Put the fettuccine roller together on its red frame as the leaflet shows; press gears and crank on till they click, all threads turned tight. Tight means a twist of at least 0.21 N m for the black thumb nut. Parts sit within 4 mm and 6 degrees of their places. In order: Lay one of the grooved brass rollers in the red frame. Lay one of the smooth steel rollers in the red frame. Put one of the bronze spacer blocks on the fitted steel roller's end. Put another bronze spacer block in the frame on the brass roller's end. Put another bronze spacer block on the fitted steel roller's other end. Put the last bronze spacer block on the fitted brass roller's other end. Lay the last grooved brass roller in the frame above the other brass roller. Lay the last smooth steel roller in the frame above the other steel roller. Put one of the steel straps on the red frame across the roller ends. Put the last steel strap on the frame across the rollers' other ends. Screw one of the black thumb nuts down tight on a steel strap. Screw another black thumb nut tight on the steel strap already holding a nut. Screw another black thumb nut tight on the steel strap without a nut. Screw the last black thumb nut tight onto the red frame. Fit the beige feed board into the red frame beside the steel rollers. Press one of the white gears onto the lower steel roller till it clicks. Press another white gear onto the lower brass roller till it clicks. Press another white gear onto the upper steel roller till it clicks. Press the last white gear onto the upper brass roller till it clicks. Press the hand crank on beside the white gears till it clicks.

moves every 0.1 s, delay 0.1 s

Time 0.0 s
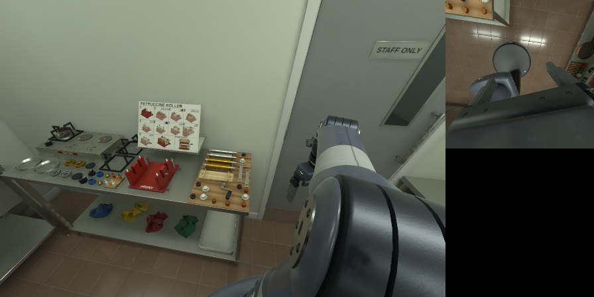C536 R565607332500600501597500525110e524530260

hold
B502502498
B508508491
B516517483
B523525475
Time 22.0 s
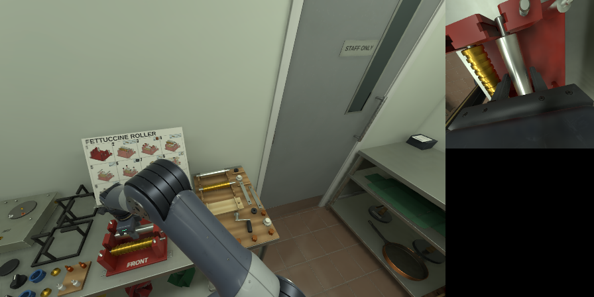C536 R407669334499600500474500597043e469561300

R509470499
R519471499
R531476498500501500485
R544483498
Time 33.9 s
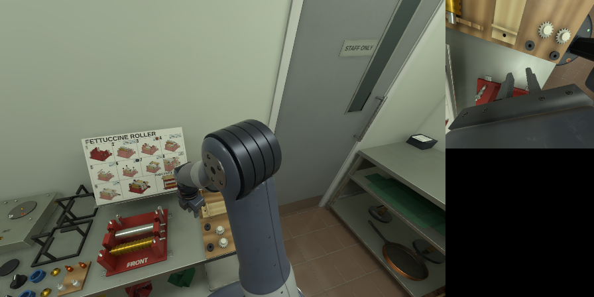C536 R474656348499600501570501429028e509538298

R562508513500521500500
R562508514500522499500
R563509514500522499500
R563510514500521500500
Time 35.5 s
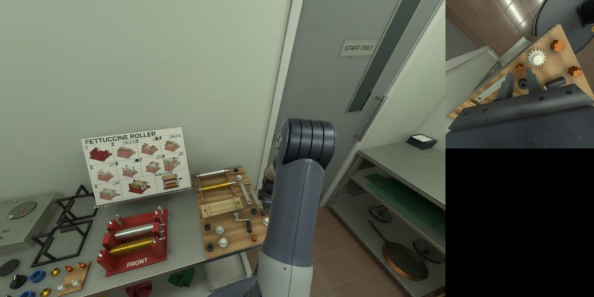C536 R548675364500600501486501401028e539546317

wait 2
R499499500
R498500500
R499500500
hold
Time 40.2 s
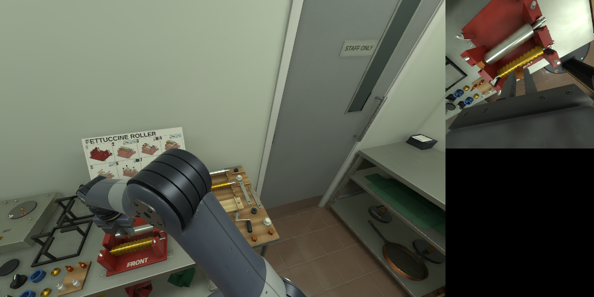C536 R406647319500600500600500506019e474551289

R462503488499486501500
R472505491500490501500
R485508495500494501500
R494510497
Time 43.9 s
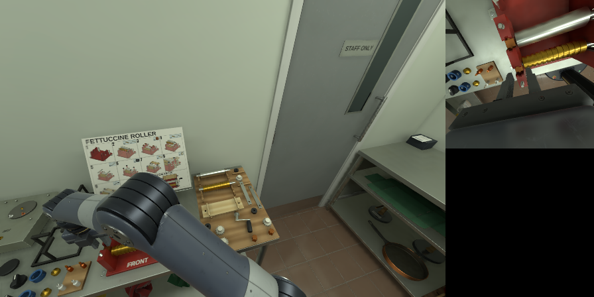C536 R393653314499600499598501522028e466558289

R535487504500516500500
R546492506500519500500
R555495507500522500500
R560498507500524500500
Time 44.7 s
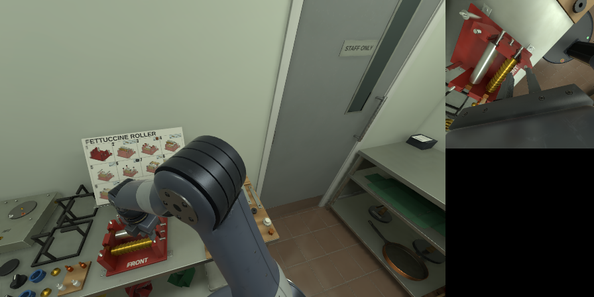C536 R438650321498600500590501457028e495538287

R561507508500525500500
R562508508500525500500
R562508508500525499500
R562509508500525499500
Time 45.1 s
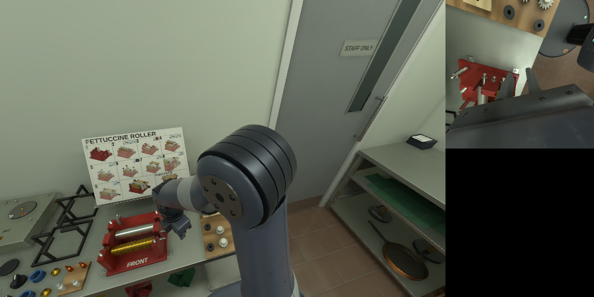C536 R464654324498600500568501426028e508534285

R561510508501525499500
R561511508501524499500
R560512509500524499500
R560513509500525499500
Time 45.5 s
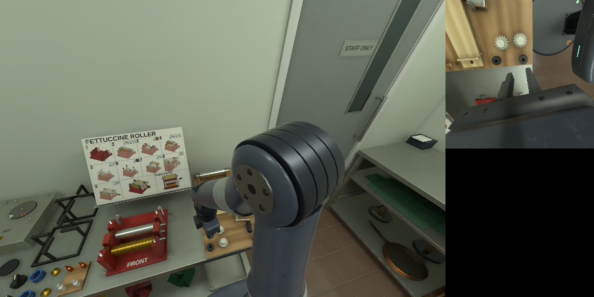C536 R490659328499600500536501407028e517532284

R561514509500525499500
R561514509500525499500
R558516509500524499500
R554518508501523499500
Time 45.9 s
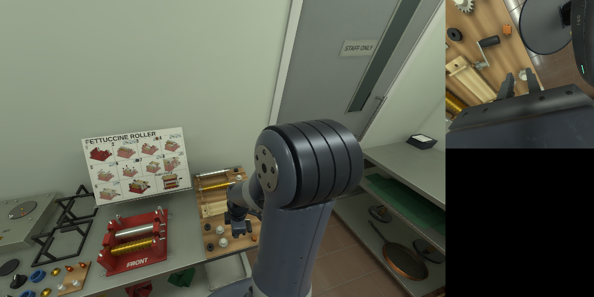C536 R516665332499600500498500400028e524533290

R546518507501520499500
R536517505500515499500
R521516504500509499500
R510514503500505499500
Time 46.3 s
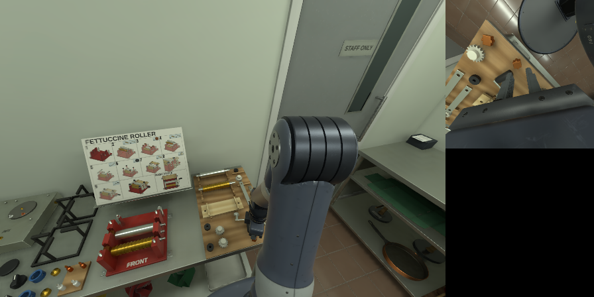C536 R531673334499600501475501403028e530536300

R503508502
R501503501
hold
hold
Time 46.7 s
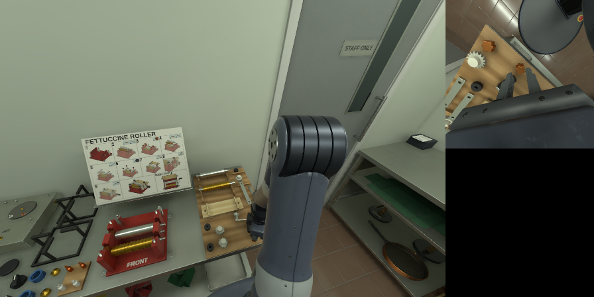C536 R532675334500600501473501404028e531538303

hold
hold
hold
R499500500
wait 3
R501506499
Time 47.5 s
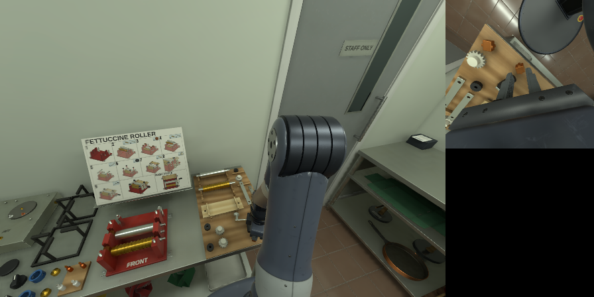C536 R532675334500600501473501404028e530538303

R500512499500501501500
R500513500
R500512499501500500484
R501507499
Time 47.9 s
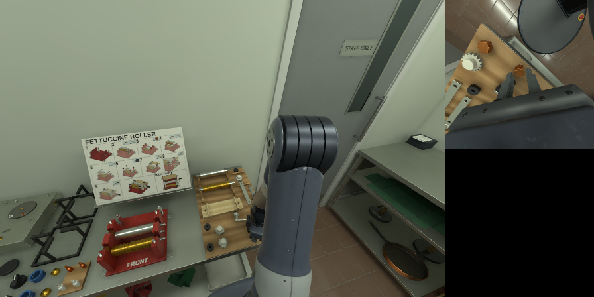C536 R532680334499600501472501404028e531541309

R501502500500500500500
hold
hold
hold
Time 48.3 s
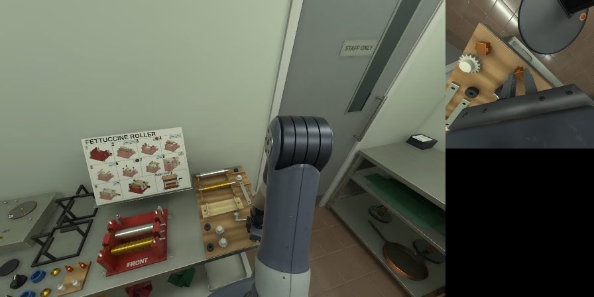C536 R532681334500600501472501404019e531541310

R500500499500500500490
hold
R500499500
R500492500
R498484500500498500500
R489479500500491500500
R479477501500484500500
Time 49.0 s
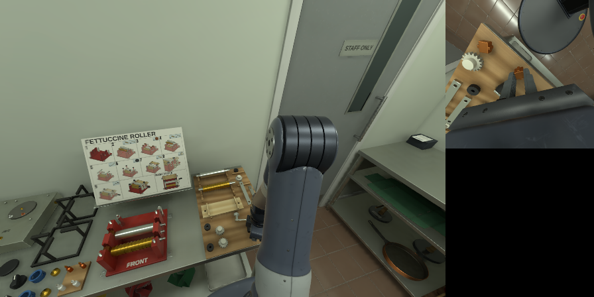C536 R531677334500600501475501403019e529538303

R465476502500476500500
R452475503500470500500
R444476504500467500500
R440477504500465501500
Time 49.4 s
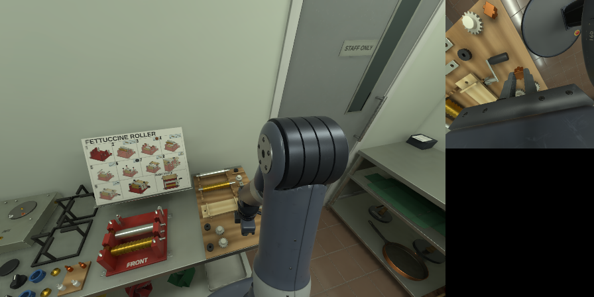C536 R514666335500600501513501401019e522534292

R439479504500464501500
R439481504499464501500
R438482504499464501500
R437483505500465501500
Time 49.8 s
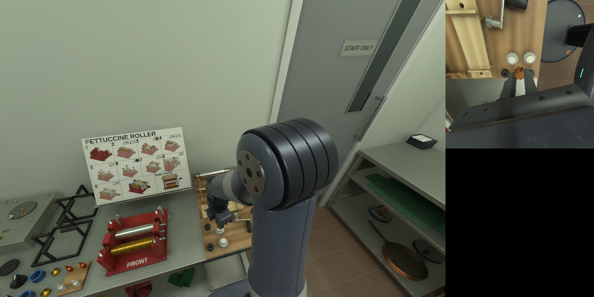C536 R487657337500600501562501422019e514534289

R437484505500465501500
R437486504499464501500
R437487504500464501500
R437489505500465501500
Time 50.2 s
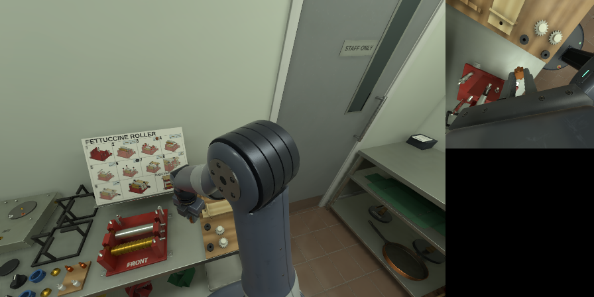C536 R460650338499600500593501464019e503537292

R440492505500467500500
R446495504500470500500
R457500503500475501500
R470505502500482501500
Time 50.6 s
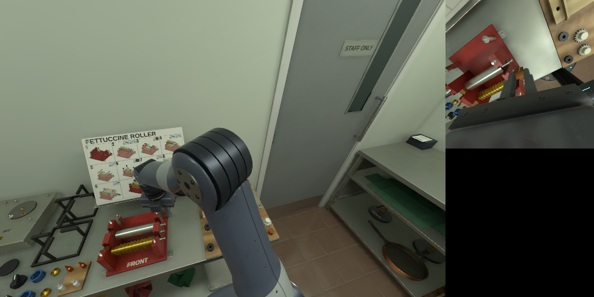C536 R435647340500600500599500512019e491544296

R484509501500489501500
R494511500500495500500
R500508500500498500500
R501502500
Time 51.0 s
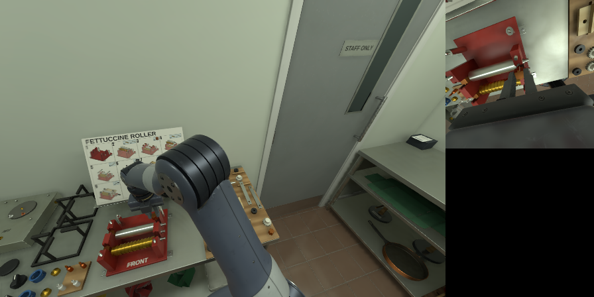C536 R428652340499600500597501526019e486547298

hold
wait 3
R502499499
hold
hold
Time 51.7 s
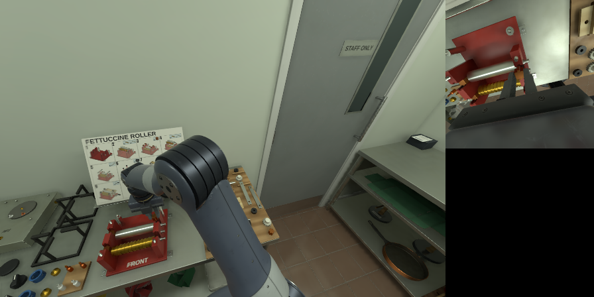C536 R429652340499600500596501526019e486546298

hold
R502500500
R502502500
R502503499499500500500
R501504499
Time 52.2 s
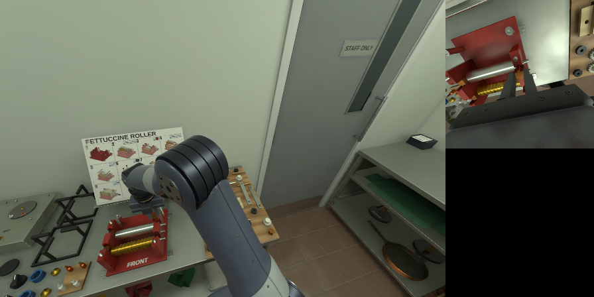C536 R429653340499600500596501526019e486547298

R501504500
R501504500
R502504500
R502504499
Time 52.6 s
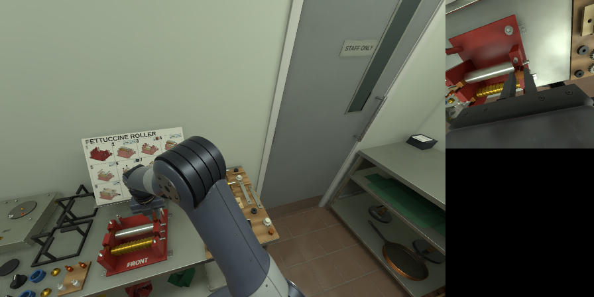C536 R429655340499600499596501526019e485548299

R501504499
R501504500
R501503500
hold
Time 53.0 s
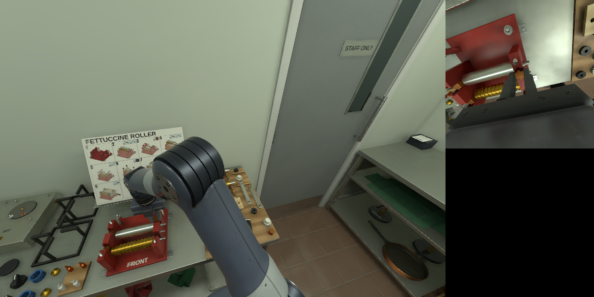C536 R429657340499600499596501526019e484548300

hold
hold
R501499500500500500510
R501499500500500500509
hold
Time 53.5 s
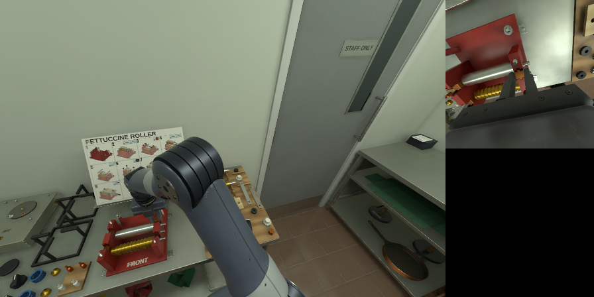C536 R429657340499600499596501526029e484548300

R502498499
R503492499
R505486500500501500500
R513485500500504500500
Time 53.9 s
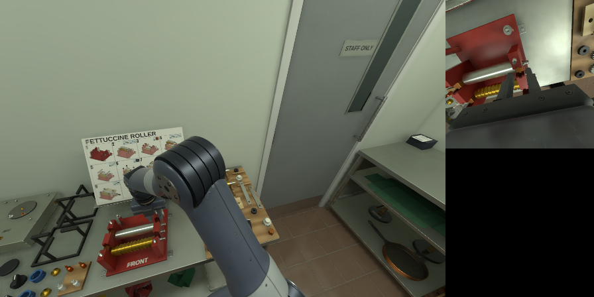C536 R430654340499600499597501526028e486547299

R524489500500506500500
R538493499500509500500
R550496499500511500500
R559499500500513500500
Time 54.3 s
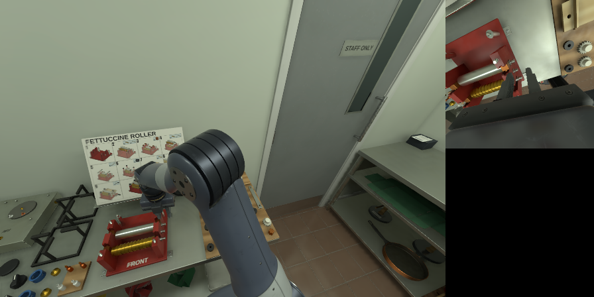C536 R445651340499600499599501513028e496541296

R563502500500514500500
R565505499501515500500
R565506499501515500500
R565507500500515499500
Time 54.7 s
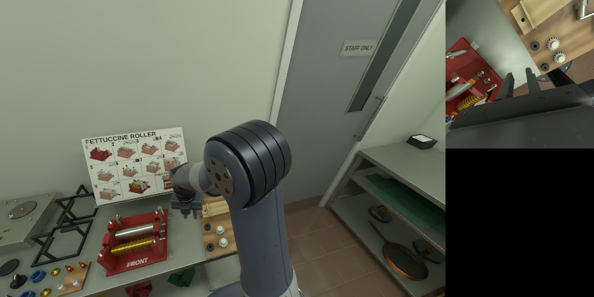C536 R472653340498600500600502491028e510535292

R564508500500514499500
R565510500500515499500
R565510500500515499500
R565511500500515499500
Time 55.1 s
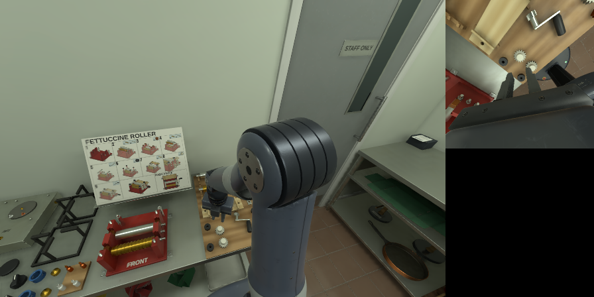C536 R500657341499600500595501469028e520533290

R565512500500515500500
R564513501500514500500
R564515501500514499500
R563517500500515498500
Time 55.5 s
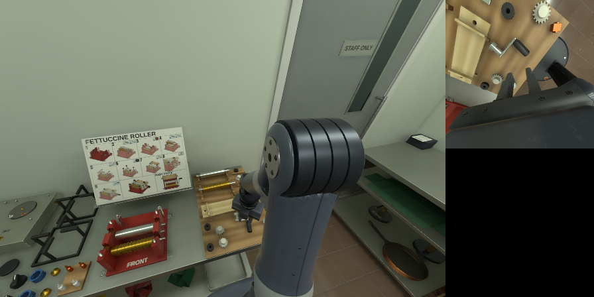C536 R528663341498600500586502449028e528534294

R560518500501514499500
R550518501501512499500
R538518501500509499500
R523517501500506499500
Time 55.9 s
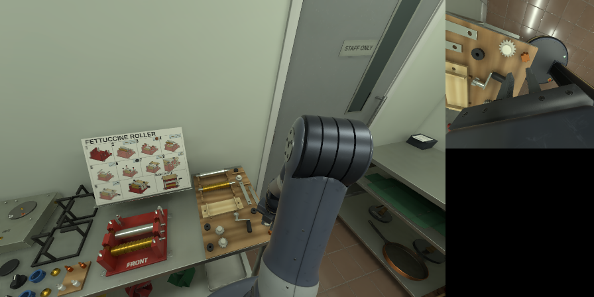C536 R549671341499600501575502434028e538538302

R512515501500503499500
R504509501500501499500
hold
hold
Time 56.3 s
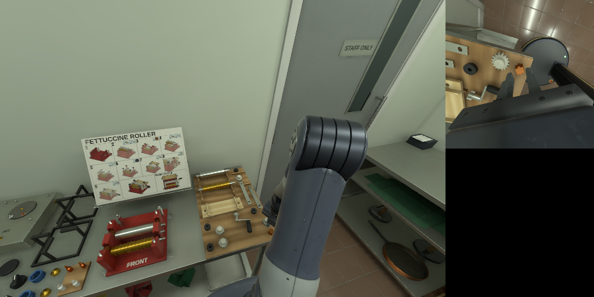C536 R552675341500600501573501432028e541540306

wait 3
R499500500
hold
hold
R500500499
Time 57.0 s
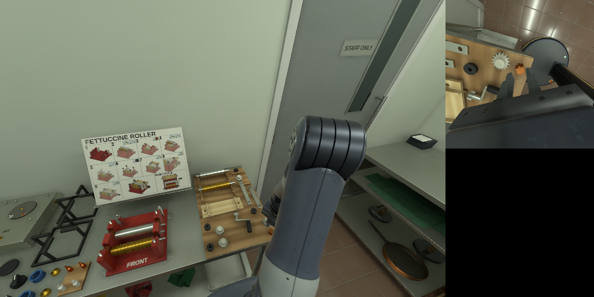C536 R552675341500600501573501432028e541540306

hold
R500501500
R500506500
R500511499500499500500
R500513499
R500512499500500500484
